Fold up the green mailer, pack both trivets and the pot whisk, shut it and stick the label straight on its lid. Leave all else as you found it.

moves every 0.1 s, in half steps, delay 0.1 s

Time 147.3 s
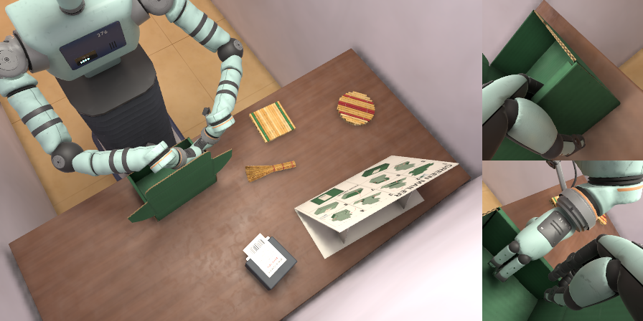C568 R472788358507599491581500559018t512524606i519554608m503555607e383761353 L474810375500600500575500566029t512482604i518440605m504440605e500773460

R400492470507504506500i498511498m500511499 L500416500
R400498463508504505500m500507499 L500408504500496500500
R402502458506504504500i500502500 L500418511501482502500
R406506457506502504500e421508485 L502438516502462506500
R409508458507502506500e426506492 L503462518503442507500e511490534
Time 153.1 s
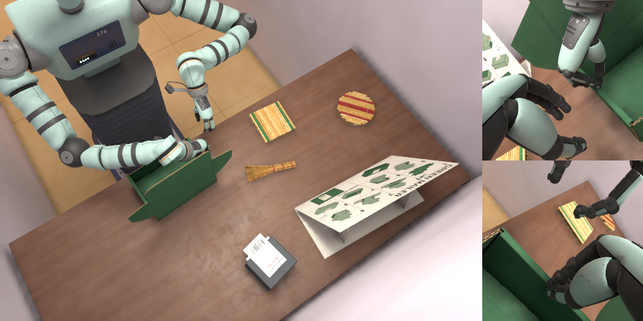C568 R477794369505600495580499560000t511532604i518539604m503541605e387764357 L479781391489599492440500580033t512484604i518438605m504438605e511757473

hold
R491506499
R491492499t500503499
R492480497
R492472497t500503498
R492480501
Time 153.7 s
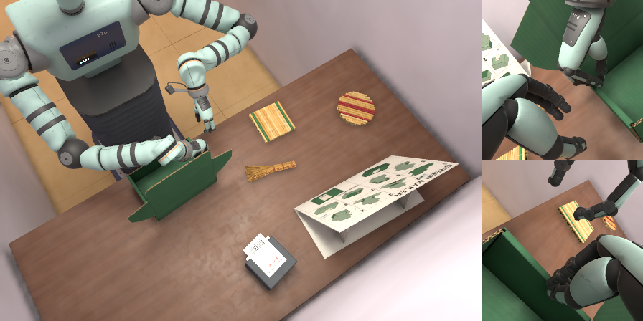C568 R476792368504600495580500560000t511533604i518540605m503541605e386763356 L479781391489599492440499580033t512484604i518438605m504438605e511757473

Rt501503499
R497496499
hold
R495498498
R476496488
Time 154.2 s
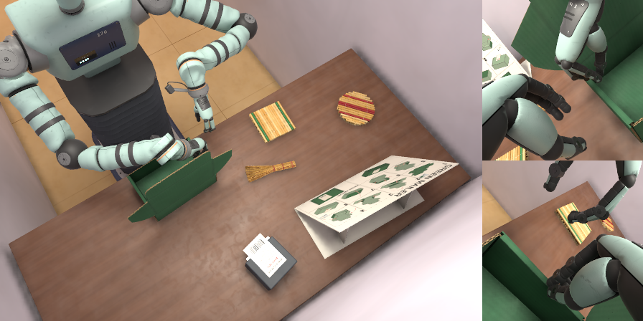C568 R476790368504600495580500560000t511533604i518540605m503541605e386762355 L479781391489599492440500580033t512484604i518438605m504438605e511757473

R455494472
R431494456i500501500
R416492442
R412494439499500503500e426508470
R412496439498500505500e430504475
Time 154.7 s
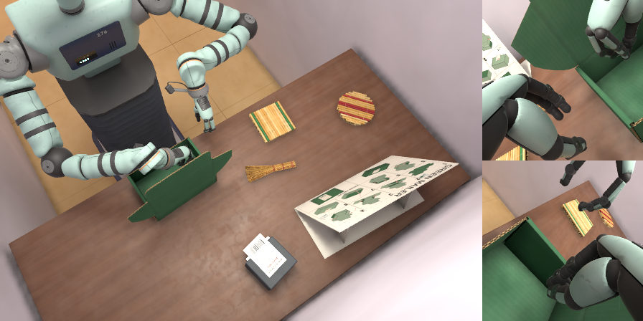C568 R462789359505600494580500560000t511533604i518540605m503541605e373764348 L479781391489599492440500580033t512484604i518438605m504438605e511757473

R418500444493500509500
R423504446491500514500
R426504447491502514500
R427504451491502514500
R440504461492500514500
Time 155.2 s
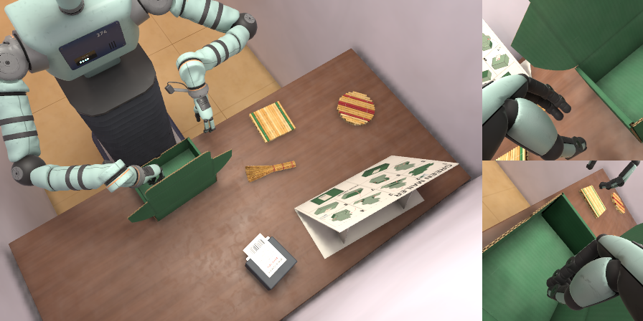C568 R440790342496599488580510559000t511533604i518540605m503541605e355762342 L479781391489599492440500580033t512484604i518438605m504438605e511757473

R460502473493500509500
R479500484
hold
hold
hold
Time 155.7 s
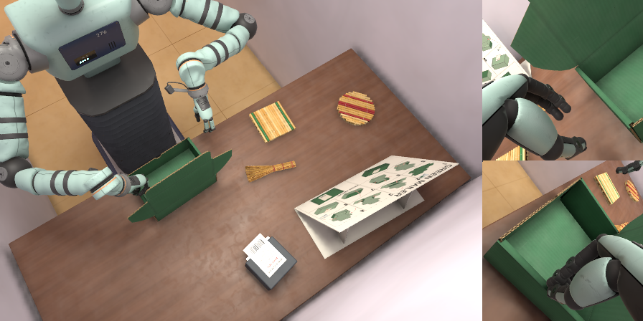C568 R430791335489598483579519558000t511533604i518540605m503541605e348760340 L479781391489599492440500580033t512484604i518438605m504438605e511757473

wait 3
R499498503
hold
hold
R501504504
R502512506
R502514506
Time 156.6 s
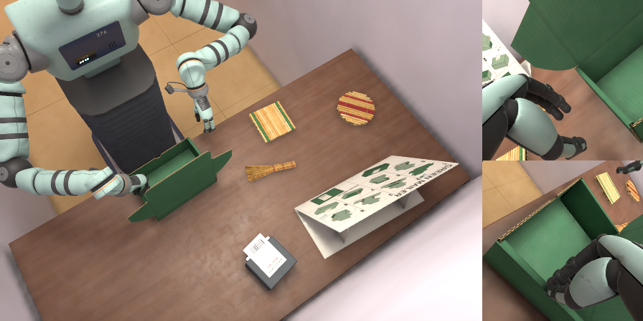C568 R431792336489598483579519558000t511533604i518540605m503541605e349760340 L479781391489599492440500580033t512484604i518438605m504438605e511757473

R499514503
R499512503
R496512501
R496512500m500501501
R496506500t501509497i500499499m500501501
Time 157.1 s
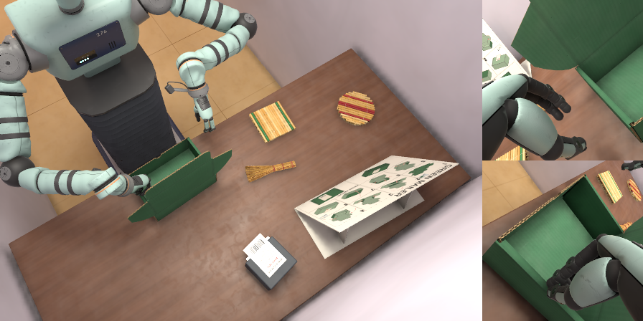C568 R431795337490598483579519558000t511532604i518539604m504538603e349762341 L479781391489599492440500580033t512484604i518438605m504438605e511757473

R496490500t501501499i501508502m500509503e503500501
R493472498t501486501i502521503m499519503e502490495
R488456502t501475501i500530501m499526502e496480489
R485454506500504500500i500524500m500519500 L496496500t500502500i500498500m500498500
R486466508502516499500i499516497m501514499 L488496485t500508500i500492500m500492500
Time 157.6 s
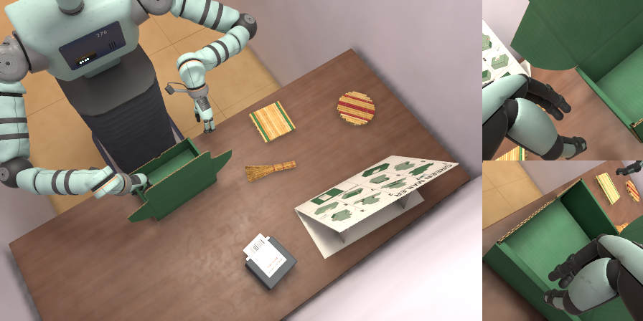C568 R430790336489598483579519558022t512521605i519555608m503556606e348760340 L479781391489599492440499580033t512484604i518438605m504438605e511757473

R486484508505534496500i499507498m501508499 L482496470i500492500m500492500
R477492507507560491500 L487496477
R469490510509582486500m500502500e438516511
R466486513511594485500e437516514 L496496501
R465484514511598485500e445510513
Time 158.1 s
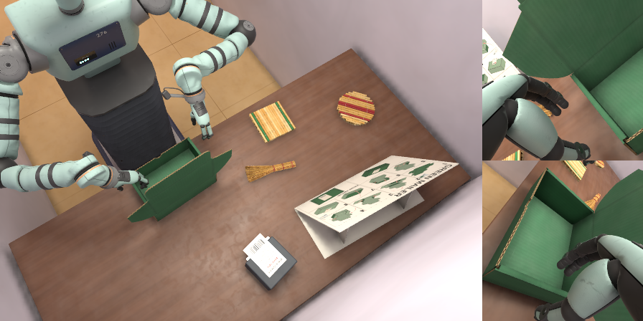C568 R425785338490599492598511519050t512508604i518570605m504570605e337759340 L477781386489599492440499580049t512491604i518430605m504430605e510758467

R465486514511598485500e456506513
R467488515513598484500e469504510
R469488514512592487500e484500504
R472490511510580488500e500498500
R479490508507556491500e506498498
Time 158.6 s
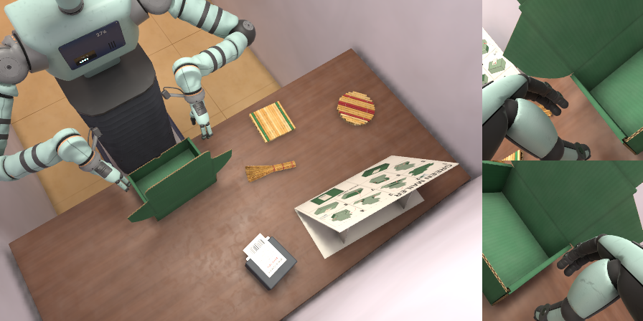C568 R416782342505600507575501433050t512508604i518570605m504571605e326761343 L476781386489599492440500580049t512491604i518430605m504429605e510758467

R488494507505532496500
R495496504502516499500
hold
hold
hold
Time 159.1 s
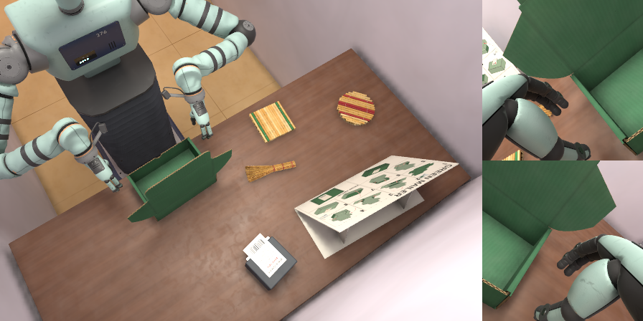C568 R413781344512599508552501414050t512508604i518570605m504571605e327760342 L477781386489599492440500580049t512491604i518430605m504429605e510758467

hold
hold
L500498504
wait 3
Le489524498
Le468560495
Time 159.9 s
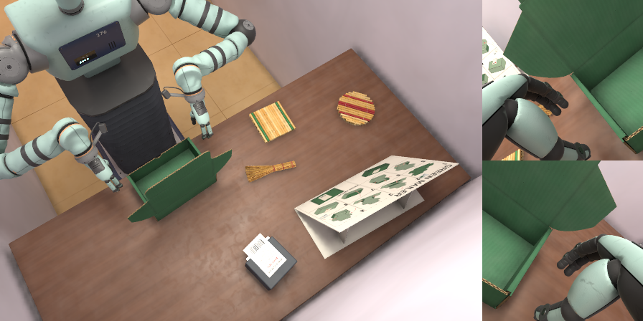C568 R413781344511599508552501414050t512508604i518570605m504571605e327760342 L477781387489599492440500580049t512491604i518430605m504429605e510758467

Le450582492
Le437586486
Le428582480
Le420578477
Le414570471
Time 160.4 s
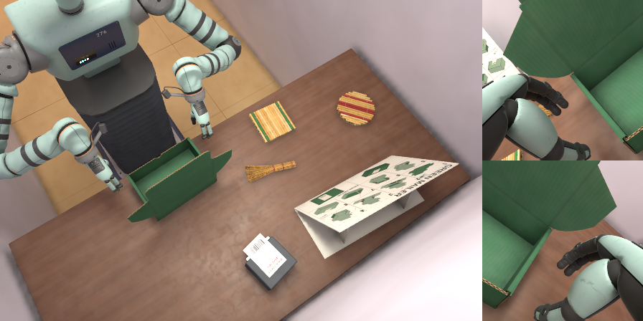C568 R413781344511599508552501414050t512508604i518570605m504571605e327760342 L477781387488599492440499580049t512491604i518430605m504429605e496778465

Le433548476
hold
hold
hold
Re504518509
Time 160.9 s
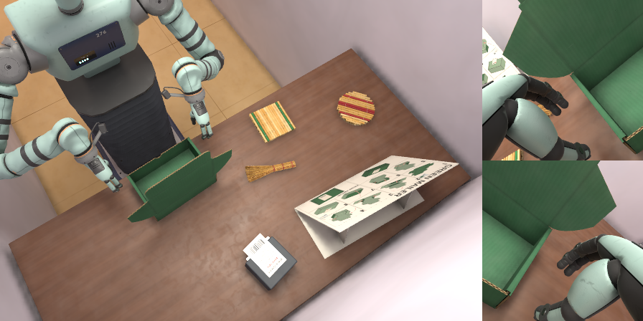C568 R413781343511599508552501414050t512508604i518570605m504571605e327760342 L477781387489599492440499580049t512491604i518430605m504429605e483788461

Re515552527
Re527578543
Re535584553
Re542580559
Re549574565
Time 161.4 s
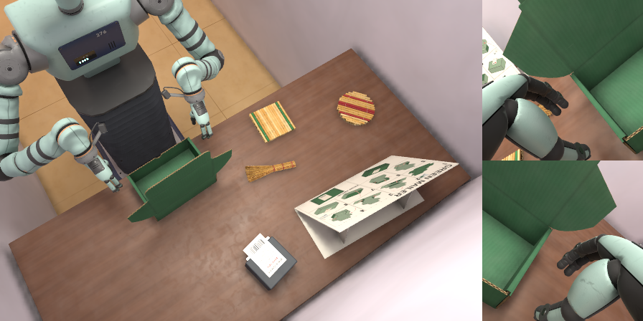C568 R413781343512599508552501415050t512508604i518570605m504571605e332775350 L477781387489599492440500580049t512491604i518430605m504429605e484788461

Re551564566
Re535536542
hold
hold
hold
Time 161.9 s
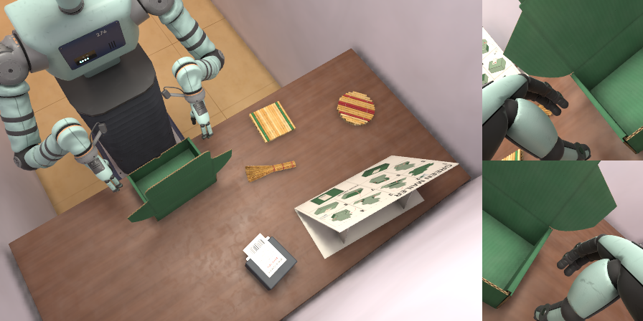C568 R413781344511599508552501414050t512508605i518570605m504571605e341788363 L477781387489599492440500580049t512491604i518430605m504429605e483788461

B499505502
B497516506
B495529511
B492541516
B490550520
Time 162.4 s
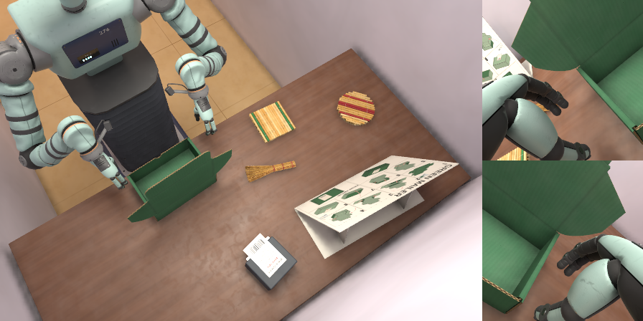C568 R419781348512599508553501415050t512508605i518570605m504571605e348787367 L481781392489599492438500579049t512491604i518430605m504429605e488788468

B489556523
B488559524
B488559524
B489556522
B490550520
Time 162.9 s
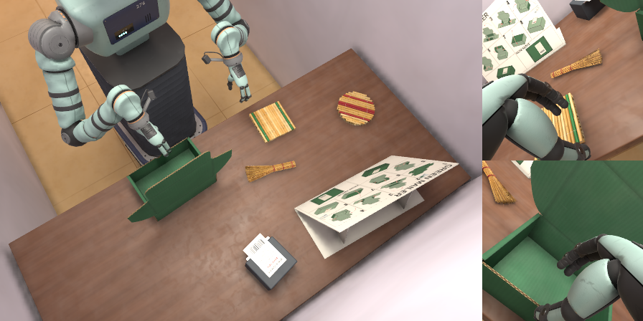C568 R451781375511599509560501420050t512508605i518570605m504571605e377787387 L509781425490599491432500573049t512491604i518430605m504429605e508788499

B492541517
B495530512
B497517507
hold
hold
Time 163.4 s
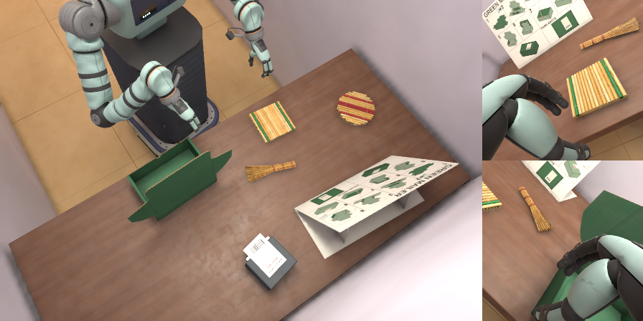C568 R470781395510599509565501424050t512508605i518570605m504571605e395787401 L526781448490599490428500569049t512491604i518430605m504429605e520788520

hold
hold
hold
hold
hold
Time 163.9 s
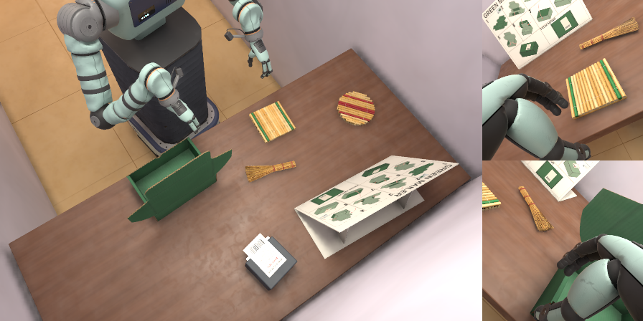C568 R469781394510599509565501424050t512508605i518570605m504571605e395787401 L525781447490599490428500569049t512491604i518430605m504429605e520788521

hold
R525500503500504500500 L517500487500504500500
R557504510500508500500 L539504474500508500500
R587510516500512500500 L562510461500514500500
R610512518500516500500 L579514448500518500500
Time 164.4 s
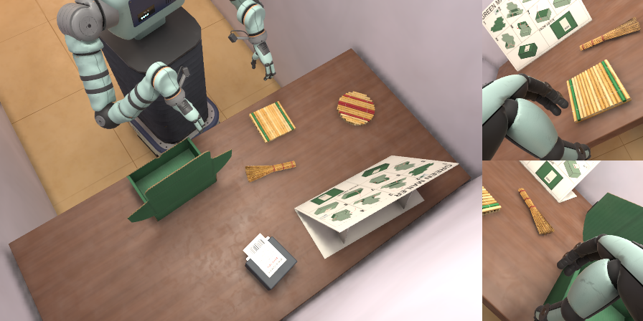C568 R475782395510599509562501422050t512508605i518570605m504571605e401787402 L529782444490599491430499571049t512491604i518430605m504429605e521787520

R621512520499518498500 L589514442497518499500
R622514522499518498500 L590514440497518499500
R620516522499518498500e588446496 L585518442497520499500
R612520519499518496500e579424476 L575524450497520499500
R583536511499514496500e554442485 L553540465499512498500
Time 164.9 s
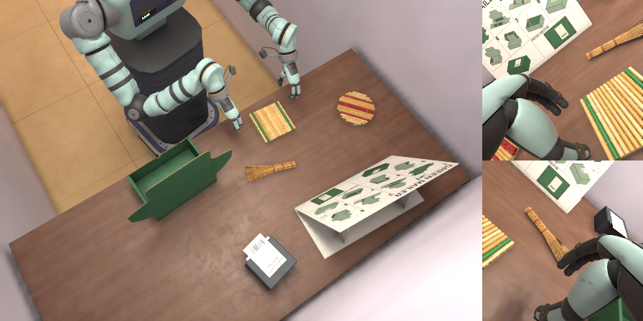C568 R508787400510599508549502413050t512508605i518570605m504571605e427778405 L552787428487599493444498583049t512491604i518430605m504429605e529779513

R554550507500508496500e530474501 L530554478
R526554505 L511552489
R505548502 L499540498
R496528501 L496522501
R496508500
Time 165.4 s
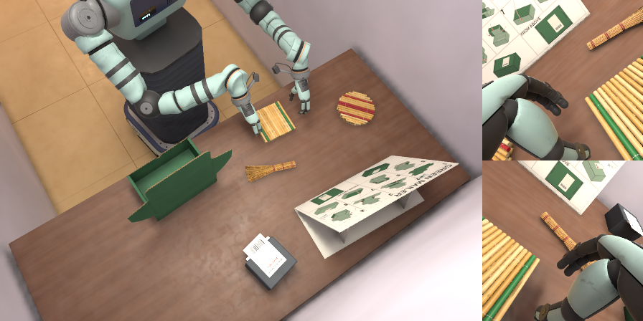C568 R522800401512599506542501409050t512508605i518570605m504571605e434772404 L561800422487599494448499585049t512491604i518430605m504429605e528779510

hold
hold
R499516503 L496516500
R501538504 L493538498
R504548505 L490548497
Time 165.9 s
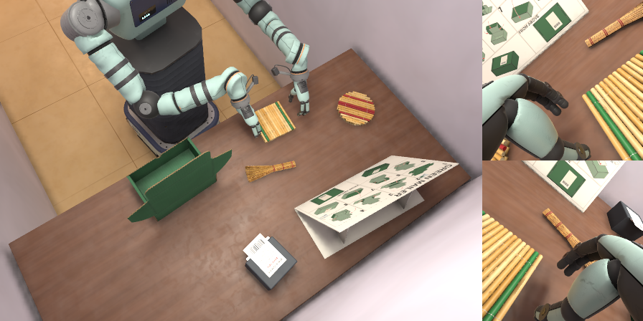C568 R522802401513599507543501410050t512508605i518570605m504571605e434772405 L561802422488599494448499585049t512491604i518430605m504429605e527780510

R502548506 L489548498
R505534507 L486532497
R507516508 L486516497
R510504509 L485506495
R512496508 L484496493
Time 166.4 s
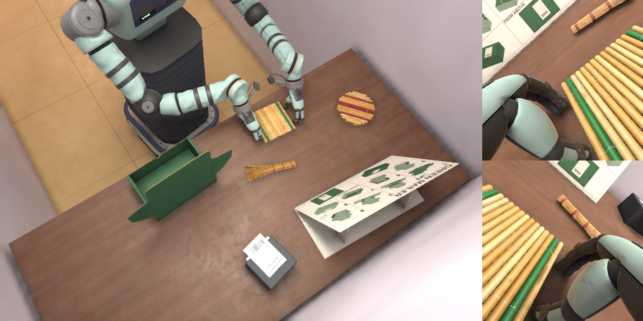C568 R524814403513599506543501409050t512508605i518570605m504571605e434774407 L558814421488599494448499585049t512491604i518430605m504429605e524783511

R508484503e513486499 L487484494
R503466503i501500500e508484493 L492466497t501501500
R500440504t502500500 L493440498
R497418503t503500500 L490418497t502501500
R491404499 L483404494t503501500
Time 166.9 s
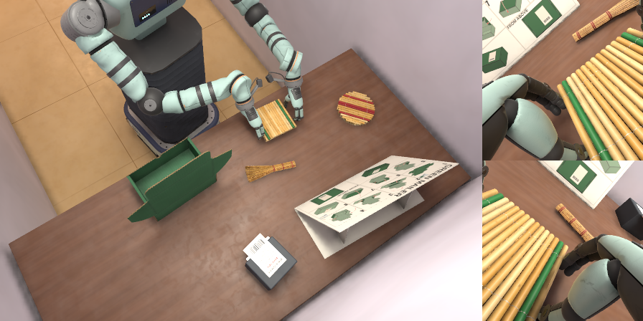C568 R526808404512599506542501409050t511508604i516571605m504571605e437771407 L557808421488599494447499585050t511491604i516429605m504429605e524782510

R479402491500496500500t504500500i503500500e501476476 L470402490500500500500i502500500
R458424475500486500500e475480452 L444422483498490501500e493492464
R441450458500476500500t504500500 L418448476500478500500t503501500i503501500
R427472449500472500500t504500500i503500501 L400470470500474500500
R426484451502472499500t505500500i504499501 L399484470500476500500t504501501
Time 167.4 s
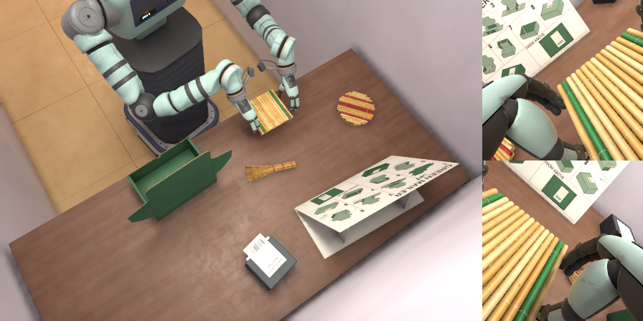C568 R517788398512599507550500414050t511508604i516571605m504571605e431768398 L547788418489599492440499580050t511492604i516429605m504429605e524779503

R441490463502478499500 L416490477500482500500i504500501
R458492475500484500500 L437492481498486501500e474504471
R479494491t504500501 L464494490t504501500e492498486
Lt503501500i503500500
L493496498t501496500i501503500m500502500
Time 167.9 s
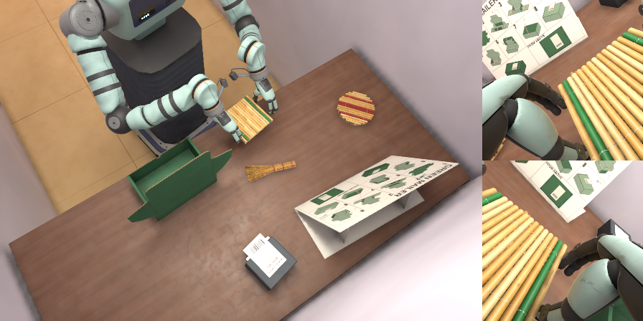C568 R503786387511599509564500423050t512508604i517571606m504571605e415770389 L529786412491599490427500568050t512492605i517430606m504429605e515782495

Rt505500500 Lt501491499i501506499m500504499
R500496506502496499500t502502500i501499500m500499500 Lt501489499i501507499 B500499500
Rt501507500i500497500m500497500 Lt502493499i501505500 B498492497
Rt501512499i500494499m500496500 Lt501499500i502502500m500499500 B496479491
Rt502510499 Lt501503500i502500500 B493465486
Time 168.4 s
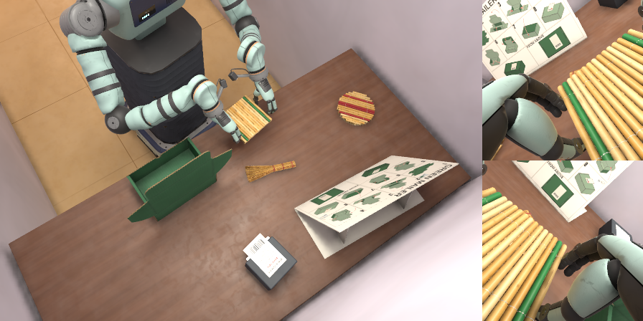C568 R502786387510599509564501423048t512509605i517570606m504570605e413769388 L528786411490599490427500569038t512483604i516433605m504433604e514782494

R490494497t502504500i501497500m500499500 Lt501504501i502499500m500498501 B490454482
Rt501498500i501500500m500501500 Lt501504500i502498500 B488447479
Rt501496500i502501500m500502500 Lt501504500 B488446478
Rt501495500i502502500m500502500 Lt502504500m500499500 B489449479
Rm500502500 Li502498500 B491457482
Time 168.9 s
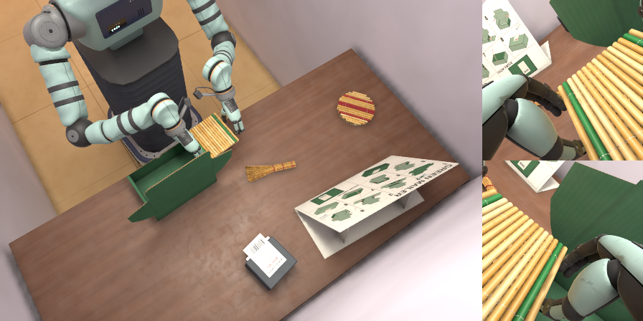C568 R470786368511599509559501419039t512515604i516566605m504568605e383769376 L498786390490599491432500574043t511487604i516432605m504431605e491782475

R508496510t501496500i502502500 B494469487
Lt502503500 B497483493
Rt502497500
Ri502501500
hold
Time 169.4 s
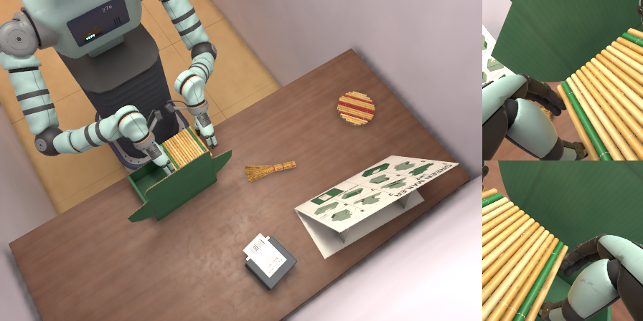C568 R452786358512599509555501417045t511511604i516569605m504570605e366769370 L481786379490599492436500577046t511489604i516431605m504430605e478782464

hold
hold
R497496503
hold
Rt502498500
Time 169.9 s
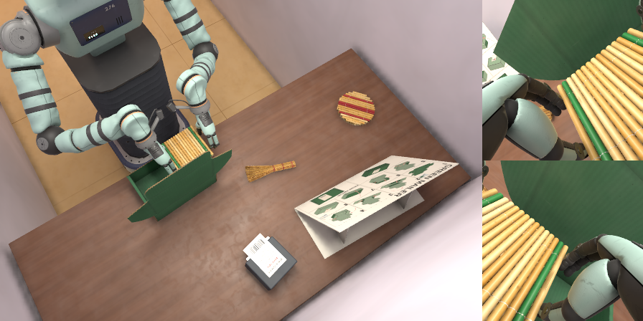C568 R453786358511599508555501417046t511511604i516569605m504570605e366769370 L481786380490599491436500577047t511490604i516431605m504430605e478782464

hold
hold
R485498482 L478496476e511480483
R466500457 L460500451e512466465
R454504436 L446504431e508454448
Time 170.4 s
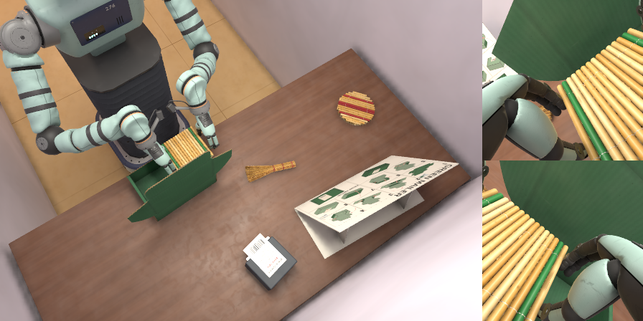C568 R452786357511599508555501417046t511510604i516569605m504570605e364769369 L480786378490599491436500577047t511490604i516431605m504430605e479781463

R449510428 L438510423e503448441
R459532445 L452530441499500503500e502462461
R478556472 L473554468e497488486
R493570492 L487570488e493508503
R501578504 L495578498e494516511
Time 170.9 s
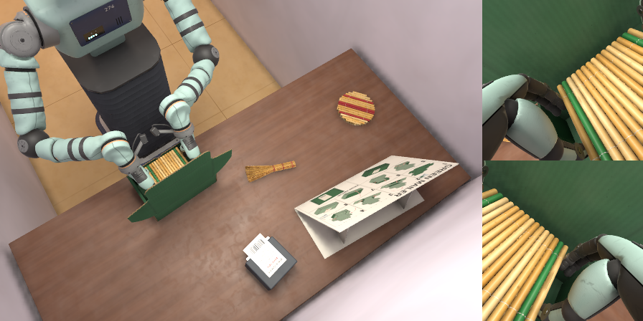C568 R441793341511599509556501417047t511510604i516569605m504570605e352770368 L470792363489599492435499576047t511490604i516430605m504430605e479772453

R503568507 L496568501
R503552507 L496552501
R502536506 L496536500
R500526504 L496524501
R496512501 L502512506
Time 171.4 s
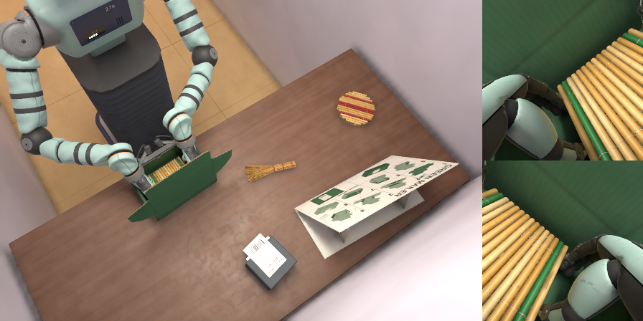C568 R441812341511599509555501417047t511510604i516569605m504570605e350776373 L469812362489599492435499576047t511490604i516430605m504430605e478776456

R493496498 L508496510
R492472497 L507474508
R497442499t500498500i500501500m500501500 L503450503t500501500i500499500
R499412503 L499422503e509478486
R498394505 L500402504e512472480
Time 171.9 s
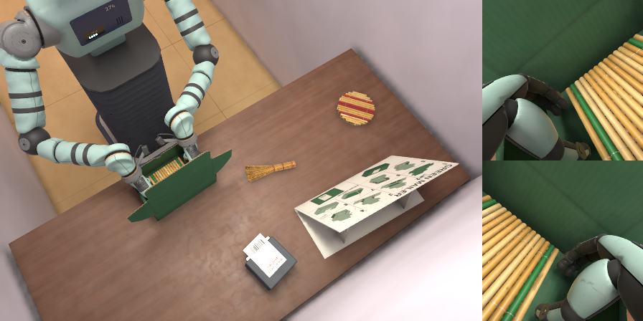C568 R440808340512599509556501417048t513509604i518570605m504570605e349775371 L470808363489599491436499576048t513491604i518430605m504430605e479776457

R491398514 L502402510
R482416531 L504414522
R463444559 L510440550
R448468587 L518468579
R439478598 L521482599
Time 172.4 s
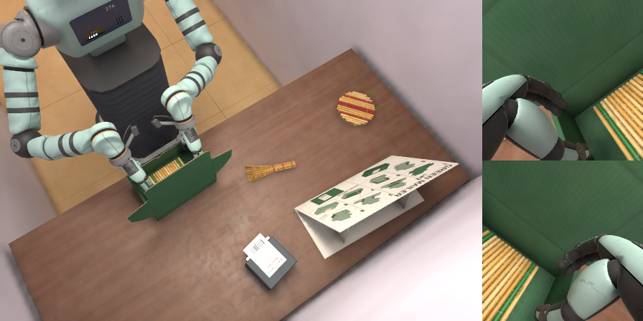C568 R435785347512599508556500417050t513508604i517570605m504571605e347768367 L471786368489599491436499576049t513491604i517430605m504430605e482773456

R439482597501500502500 L523486611e527532575
R452488576 L525488615502500499500e528528579
R469492553 L526490612
R483496528 L525492608
L524490600
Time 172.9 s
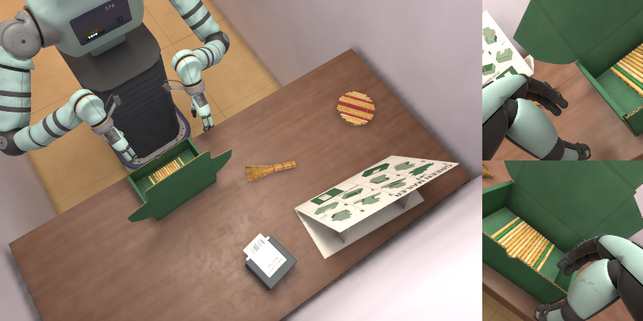C568 R421781368512599508556500417050t513508604i517570605m504571605e337768368 L478782397489599490436500577049t513491604i517430605m504430605e489781477

L517492577
L509496552
L504498526
L501498508
hold
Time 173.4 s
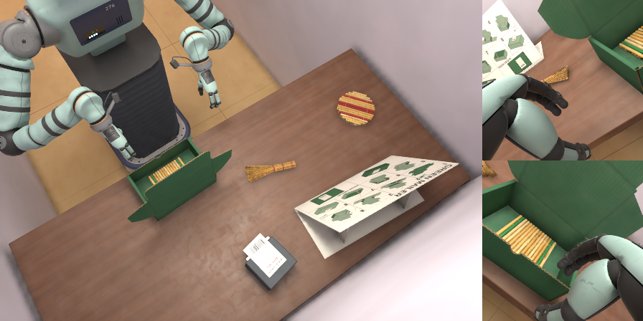C568 R421781369511599508556500417050t513508604i517570605m504571605e336768368 L482780415489599491436500577049t513491604i517430605m504430605e492783491

hold
hold
B503504504
B509511511
B516519518
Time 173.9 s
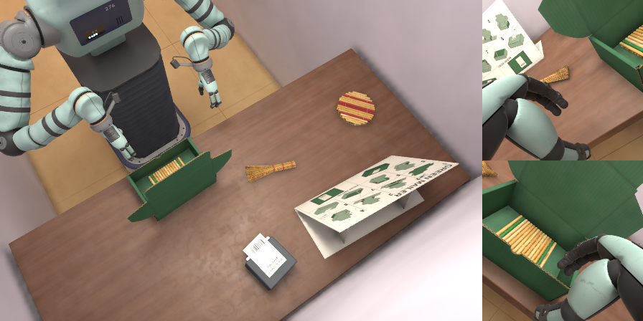C568 R421781369512599508556500417050t513508604i517570605m504571605e338768367 L482780415489599491435500576049t513491604i517430605m504430605e493783492

B522527525
B527534531
B531540537
B534545542
B537549545
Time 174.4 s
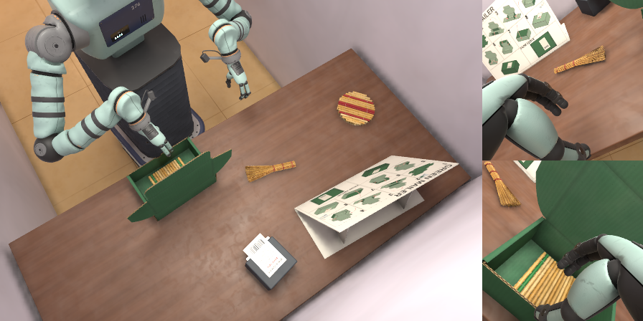C568 R454781373510599510565501424050t513508604i517570605m504571605e371768363 L510781426490599491428499569049t513491604i517430605m504430605e512783503

B539551547
B540553548
B540553549
B538551548
B537549545
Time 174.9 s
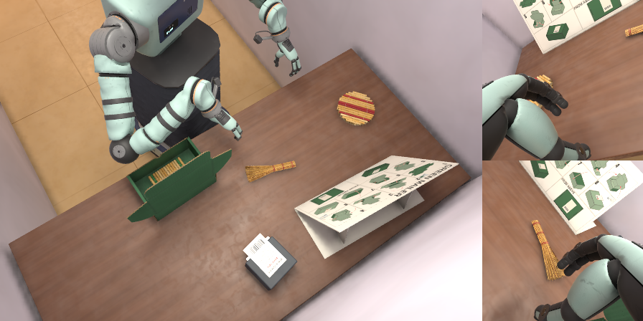C568 R508781389508599511577501437050t513508604i517570605m504571605e427768364 L553781451492599489416499555049t513491604i517430605m504430605e541783527

B534545541
B530540537
B526533532
B521526525
B515519518
